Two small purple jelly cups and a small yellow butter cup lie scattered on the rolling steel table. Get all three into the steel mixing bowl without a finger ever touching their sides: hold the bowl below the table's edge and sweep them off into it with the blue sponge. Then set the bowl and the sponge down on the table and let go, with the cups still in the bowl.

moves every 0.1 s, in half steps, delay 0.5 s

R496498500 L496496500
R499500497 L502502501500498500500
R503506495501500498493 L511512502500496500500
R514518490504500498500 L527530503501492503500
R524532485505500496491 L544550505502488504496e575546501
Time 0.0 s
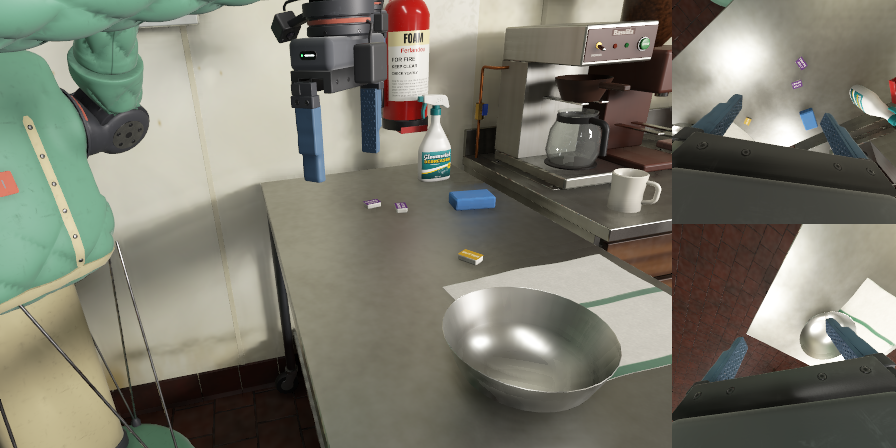C523 R499534369500600500554500584110e391498307 L519525524500600500554500584110e426428449

R536548480508500495500 L560568507501484506500e592558504
R544558476509500494492 L567578510501480506500e601568505
R548562474510500492500 L571580512501480506500e603574506
R547562471510500492491 L570580509502480504497e601580510
R544562471512500493500 L568576508502480504500e595584511
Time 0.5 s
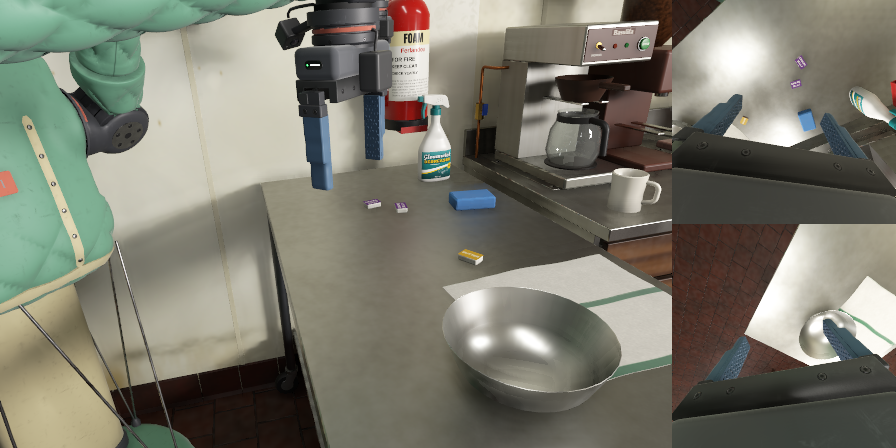C523 R501537368501600502554498584095e391500306 L523529525498600500551501586106e431430449

R544560471510500492491 L567576510502480504500e591588513
R547562471510500492500 L569578511502480504500e591592518
R549564472511500490492 L570582509501480506497e591600520
R550564470511500490500 L571580507501480506500e585600523
R548564469510500492491 L570580509502480504500e580602527
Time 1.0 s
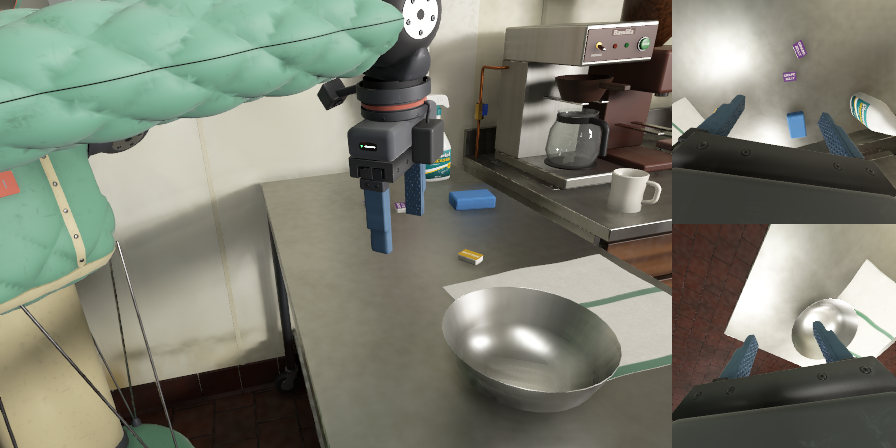C523 R514554361506599510554488583077e394511305 L542551527492600501535502594103e453445452

R546562472510500492500 L570578509502480504500e576606530
R545560474510502492495 L568578508502480504496e573610535
R543556473510502492500 L568576508502482504500
R537546476509500494500 L562568507501484503500
R525534483506500494500 L549554505501486503500
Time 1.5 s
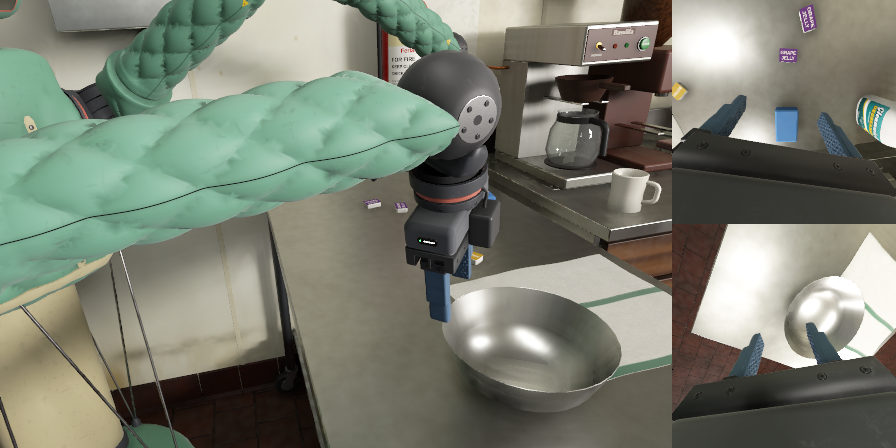C523 R528571353512597520553477582052e398524306 L562573530486599501517501599100e474465457

R514522490 L530534505499490502500
R504506493 L513512501500496500500
R499498497501500498497 L502500501
hold
hold
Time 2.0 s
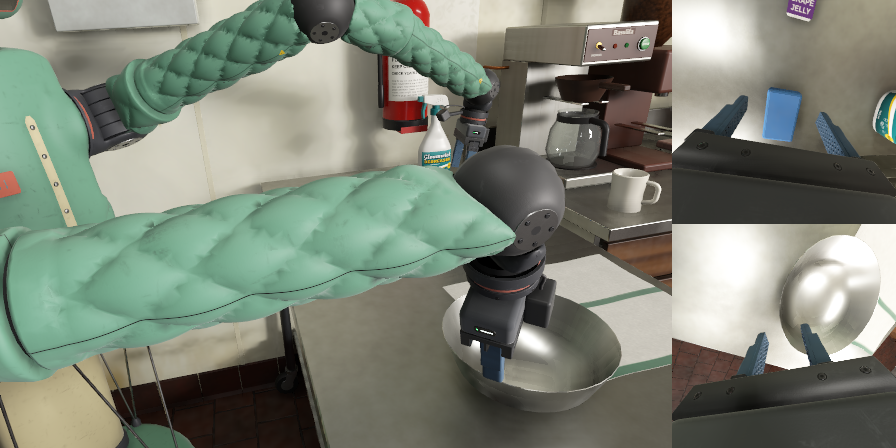C523 R540587347518594528551467579046e404538311 L581595532481598500499500600096e492492467

hold
hold
hold
hold
hold
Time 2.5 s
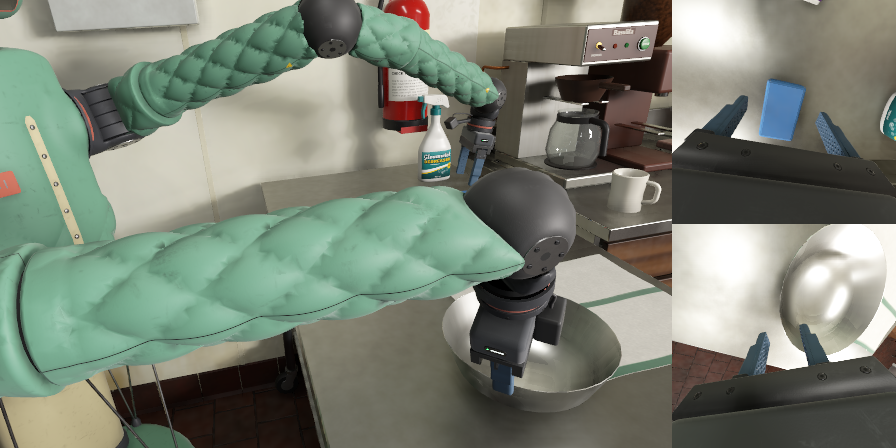C523 R541589346519594529551465579043e404539312 L583597533481598499497500600096e493495469

hold
hold
R496494500 L497494498
R494492498 L494492498
hold
R494494498
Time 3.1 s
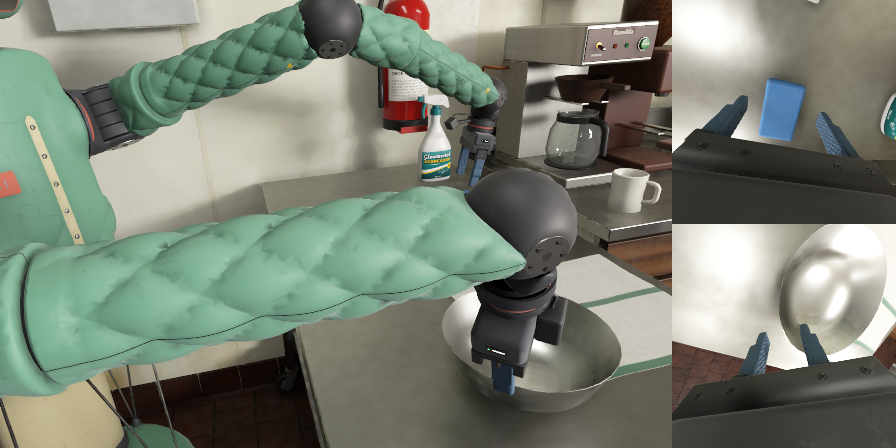C523 R542589346519594529551466579043e404539312 L583597533481598499497500600096e493495469

hold
hold
R498506503 L498502499
R500516507 L501512498
R502532511 L503528499e516542512
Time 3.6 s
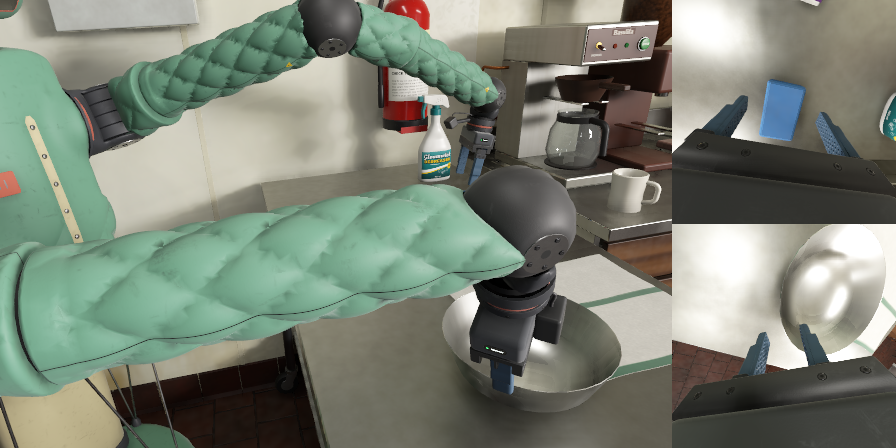C523 R541588346519594529551466579043e404539312 L583596532481598499497500600096e493495468

R505546515 L504540500e520548517
R505554518 L504548500
R506550516 L506544499
R502536511 L503532499
R498522506 L500518500
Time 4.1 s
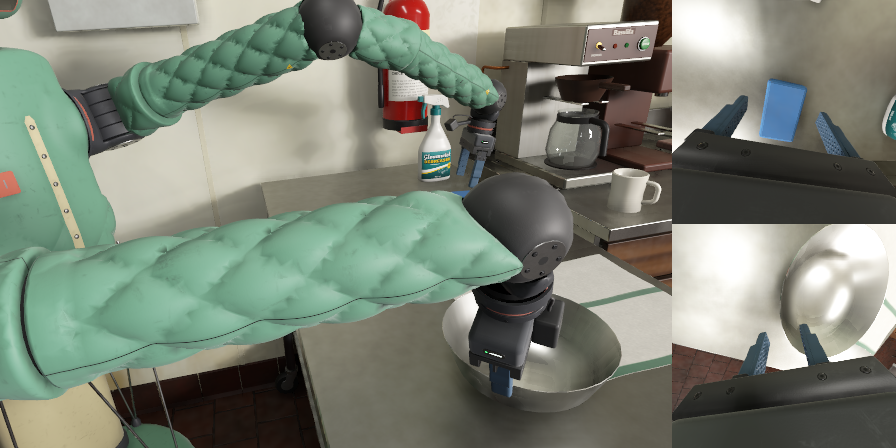C523 R542590347519594529551466579043e404540312 L583598532481598499497500600096e493496468

R498506503 L497504498
hold
hold
R498496499500500500460 L497496501500498500460
R498496499500500500460 L499498502500498500460
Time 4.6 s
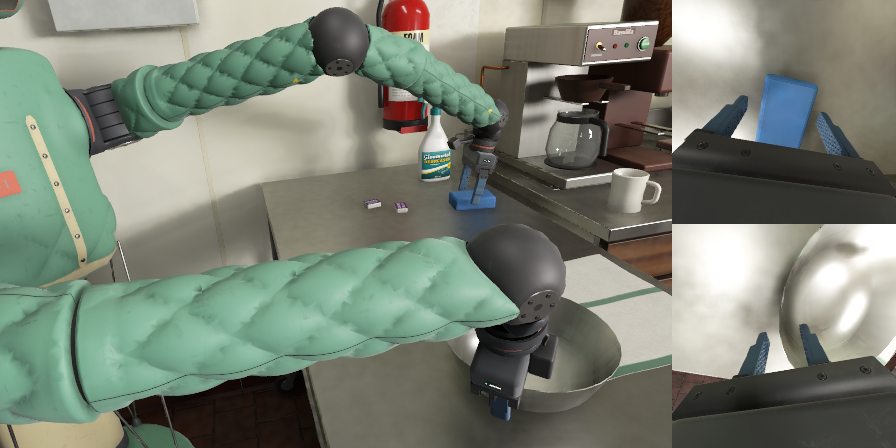C523 R544604351518594529551466579043e406546315 L585610532481598499497500600096e496504470

R497496501500500500460 L497496501500500500460
R496496500500500500477 L496496500500500500481
L497496498
hold
hold
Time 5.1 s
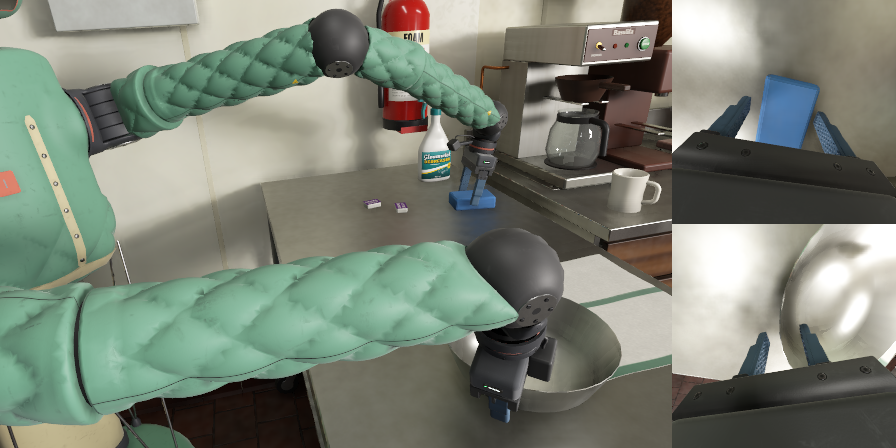C523 R544604351518594529551466579023e407547315 L585611532481598499496500600067e496504471

hold
R488490500497500501500 L497492498
R478478500497498501500 L497488493
R463460502498496499500 L497478486
R449450505501492498500 L496470481
R429456507501490498500 L495464471
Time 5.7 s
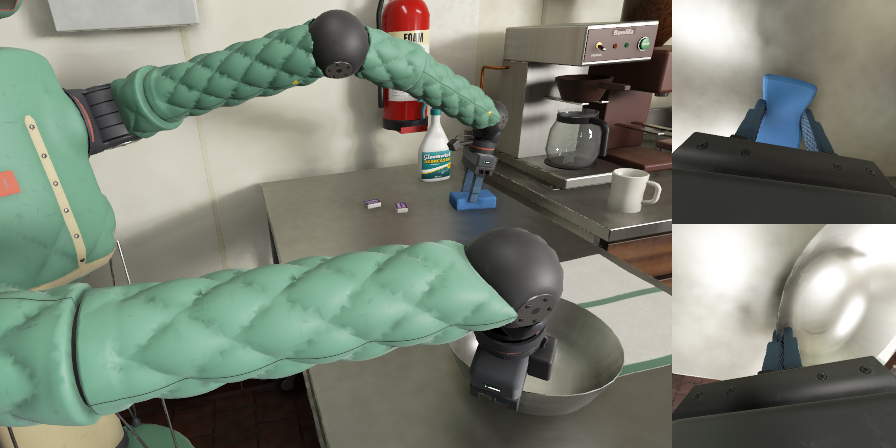C523 R544604351519594530551465579003e406547315 L585611532480598499496500600050e497504471

R414470509501488498500 L496466462
R396484510501488498500 L498476451e498510485
R388492512503486499500 L499488442
R386496515502486501500e439510451 L499494438e497530467
R386496515502486501500e438508456 L500498433e495550449
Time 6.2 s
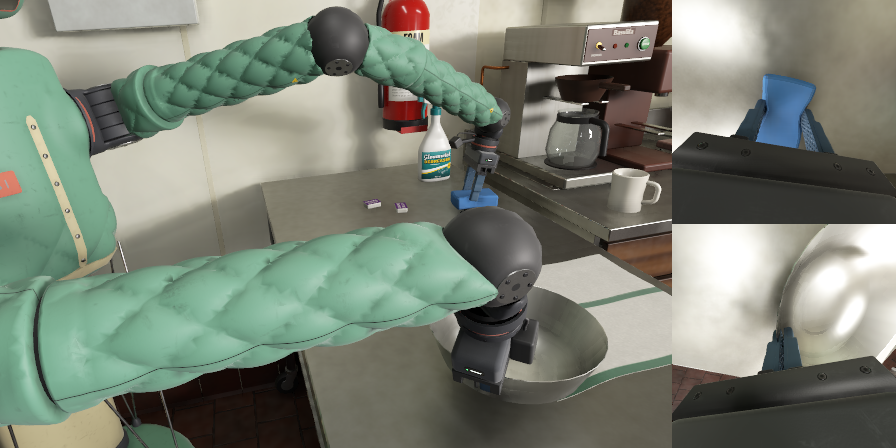C523 R537598351518594528548467581003e401543309 L585608530480598499496500600050e495502468

R384496514502486501500e435510456 L500498433e493550451
R383496513502484501500e433514460 L498498432
R382494515502484501500e435512464 L497494434
R383492516503486499500e436508466 L497496434
R383496516503486499500 L498498432
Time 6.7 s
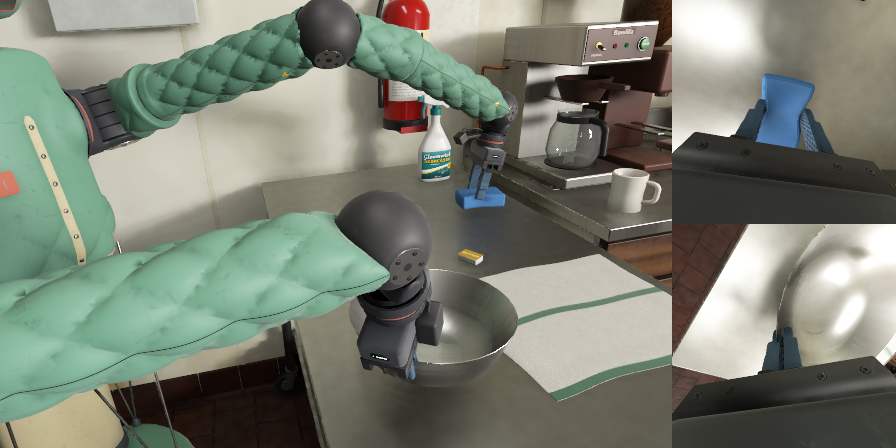C523 R512594354516594529538467586003e383542293 L585603517481598499496500600050e492500461

R384496514502486501500 L499496431
R384498518502484501500 L500496429
R385500524503484502500 L498498432e491544461
R394508539503486502500 L497498434e490546460
R407518557502488501500 L498498432498498499500e492540469
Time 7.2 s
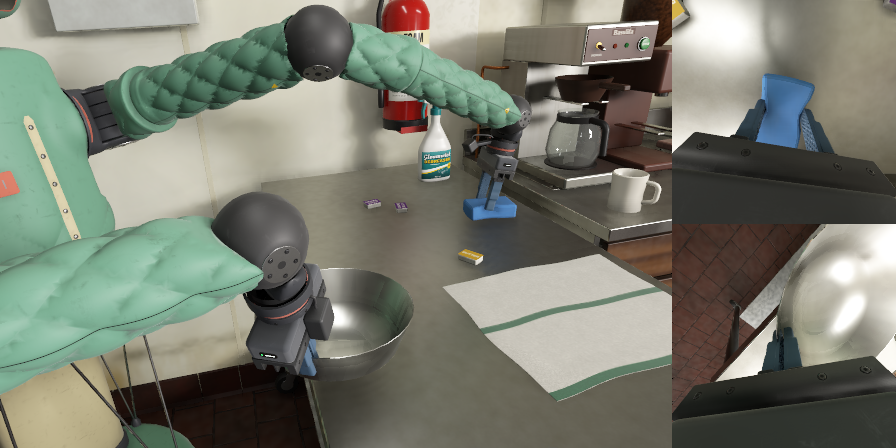C523 R479594358512594531526467591003e359542279 L585603498481598499496500600050e487504447

R423532579 L500500433e496530481
R445536590 L500498436
R462540597503498499500 L502498442
R470544602e553534522 L499498445500500500500
R476542601e561532527 L500498455
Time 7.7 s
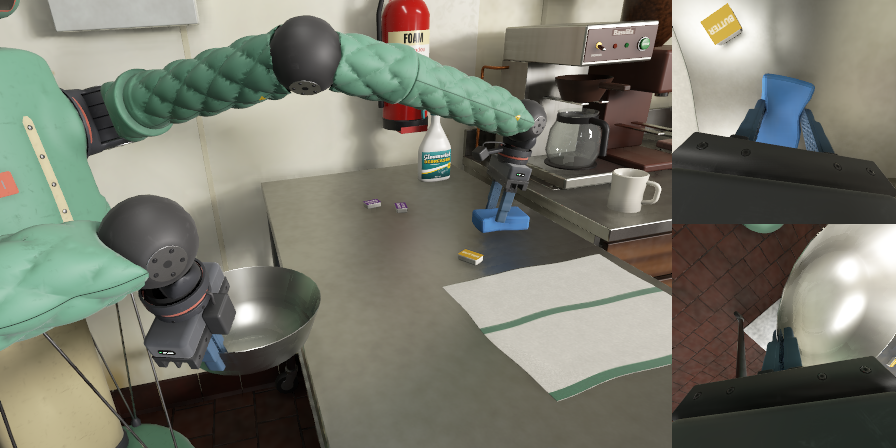C523 R453595363507594533515467593003e345543274 L586603481481598500496500600050e484507438

R475542603e563534528 L499496464
R472544603 L498498477
R473542602 L497496486
R475542603
R474544600
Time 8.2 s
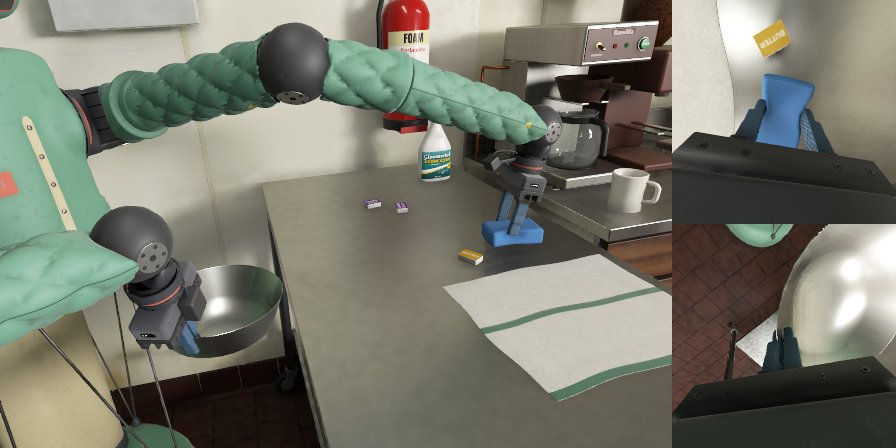C523 R439606386506594533512467593003e350549276 L586604465481598499496500600050e480509431

R473544602
R474542600
R475542598
R475542598
R484538604e565550570
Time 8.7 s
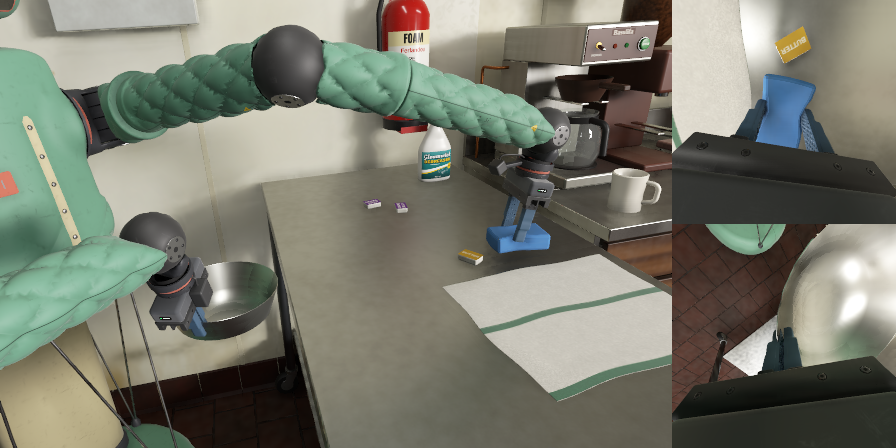C523 R433618412506594533512467594003e368558286 L586603459481598499496500600050e479510429

R497532605e568544579
R519516604e569534582
R537504597e564524581
R544494590
R542494579
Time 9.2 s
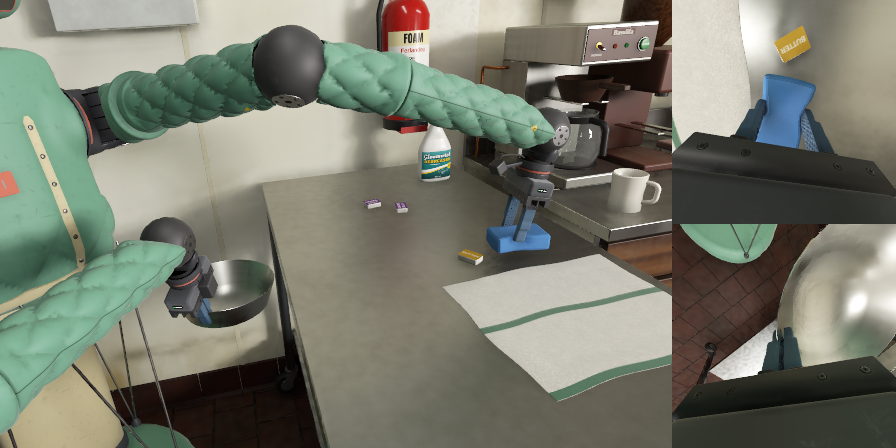C523 R427630438506594533512467594003e386572301 L586604459481598499496500600050e479510429

R530492557
R520492536
R506494516
R500496504
L497496498
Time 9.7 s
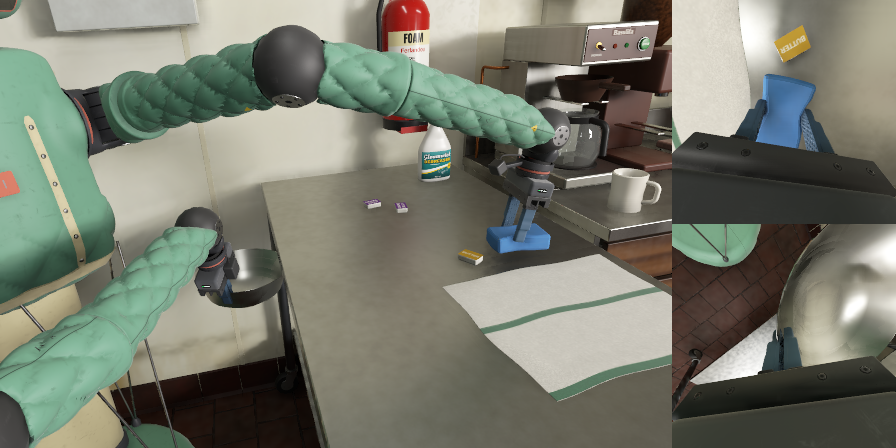C523 R435635466506594533512467594003e408579328 L587604459481598499496500600050e479510429

hold
hold
L497496501
R500496500
L497496501
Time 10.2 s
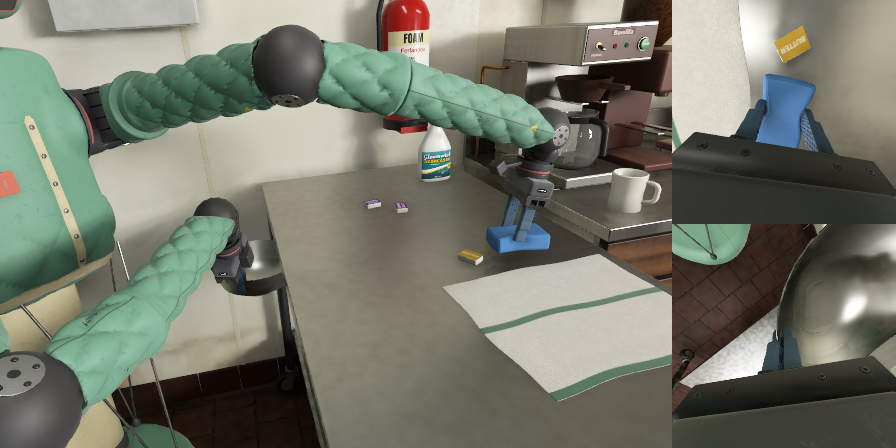C523 R438635473506594533512466593003e411580333 L586604459481598499496500600050e478510429

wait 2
L493508500
L488522500
L477528499
L463524498
R497496501503500499500 L443512497
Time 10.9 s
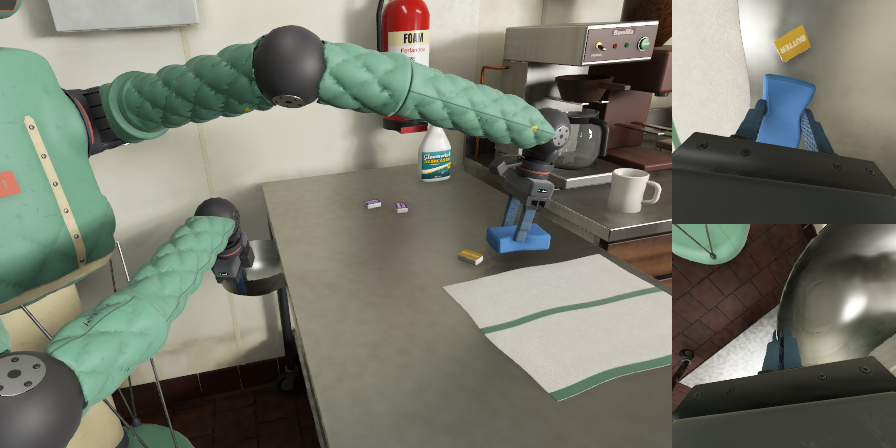C523 R439635473506594533512466593003e412579333 L587604459481598499496500600050e479510429

L428500494501502498500e472490466
R496496500 L414496490501512498500
L409496487500526500500
L412498486501534503500
L418498491502536501500
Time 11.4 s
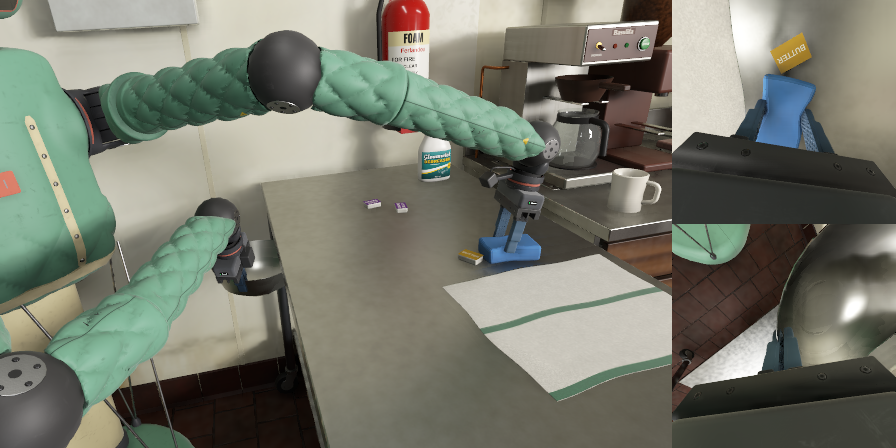C523 R439635473506594533512466593003e412579333 L581610459481598499496500600050e477512426

L426498493502536501500
L432496495500538500500e466492471
L437496498500540500500e469488478
L440496502502538501500e471486482
L441496507502534501500e479478492
